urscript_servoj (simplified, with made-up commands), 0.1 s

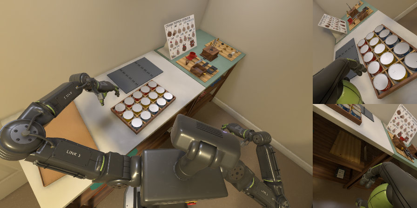R joints -48 49 64 134 88 -73 -15, 275 -399 35, 7 5 -100, 92 38 9, 28, tips 15 25 124, 24 68 125, 6 69 125, -10 40 66, -22 39 59. L joints -8 129 5 108 -30 44 140, 429 308 187, 0 0 -100, -71 71 0, 82, tips 15 2 124, 24 -96 125, 7 -95 125, -10 -40 66, -21 -39 60. Torso joints 349. Base. Camera -90 165 851, 59 -14 -80, -7 -99 12
right: servoj([-0.8408, 0.8476, 1.1185, 2.3374, 1.5303, -1.2770, -0.2700])
right: rq_move(180)
right: set_thumb([0.015, 0.025, 0.124])
right: set_index([0.024, 0.068, 0.125])
right: set_middle([0.006, 0.069, 0.125])
right: set_ring([-0.010, 0.040, 0.066])
right: set_little([-0.022, 0.039, 0.059])
left: servoj([-0.1389, 2.2569, 0.0946, 1.8782, -0.5175, 0.7681, 2.4397])
left: rq_move(38)
left: set_thumb([0.015, 0.002, 0.124])
left: set_index([0.024, -0.096, 0.125])
left: set_middle([0.007, -0.095, 0.125])
left: set_ring([-0.010, -0.040, 0.066])
left: set_little([-0.021, -0.039, 0.060])
set_torso([0.349])
set_base([0.000, 0.000, 0.0000])

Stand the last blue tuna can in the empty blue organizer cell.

halt
